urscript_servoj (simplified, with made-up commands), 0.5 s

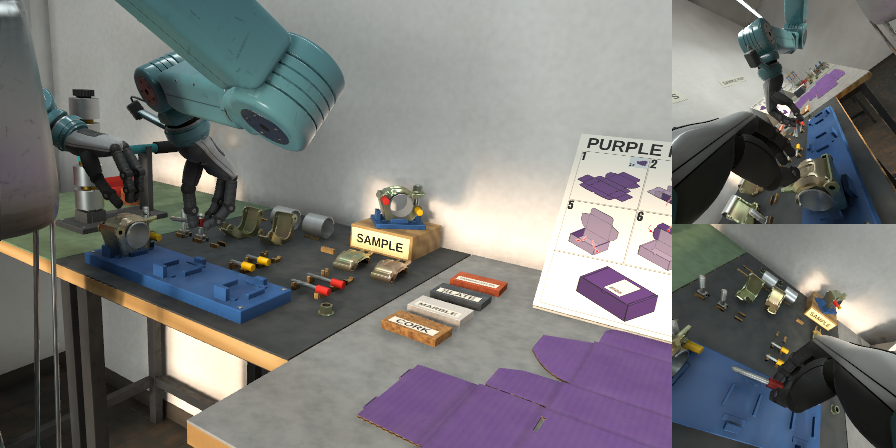R joints 51 29 -80 114 26 -93 94, 386 -83 104, -19 10 -98, 95 -23 -20, 6, tips 14 35 124, 22 59 125, 4 53 123. L joints 39 54 -74 111 94 -16 -48, 366 85 116, 14 -41 -90, -31 84 -44, 13, tips 15 -31 125, 24 -61 126, 6 -59 126. Torso joints 399. Base. Camera -204 -741 335, 80 54 -25, 57 -82 6
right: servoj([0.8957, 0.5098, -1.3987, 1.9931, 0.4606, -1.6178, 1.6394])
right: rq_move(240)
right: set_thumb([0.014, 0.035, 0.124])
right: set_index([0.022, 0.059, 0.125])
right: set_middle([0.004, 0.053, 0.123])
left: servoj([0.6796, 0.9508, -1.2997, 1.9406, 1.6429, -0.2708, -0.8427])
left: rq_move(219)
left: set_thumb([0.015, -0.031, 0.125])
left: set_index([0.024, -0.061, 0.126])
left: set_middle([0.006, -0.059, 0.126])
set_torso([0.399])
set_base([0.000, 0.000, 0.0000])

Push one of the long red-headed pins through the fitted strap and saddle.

right: servoj([0.8274, 0.3306, -1.4531, 1.9284, 0.4253, -1.7001, 1.7169])
right: rq_move(255)
right: set_thumb([0.015, 0.039, 0.124])
right: set_index([0.021, 0.055, 0.124])
right: set_middle([0.004, 0.052, 0.124])
left: servoj([0.6796, 0.9501, -1.2996, 1.9398, 1.6437, -0.2714, -0.8434])
left: rq_move(244)
left: set_thumb([0.015, -0.037, 0.124])
left: set_index([0.024, -0.056, 0.125])
left: set_middle([0.006, -0.057, 0.125])
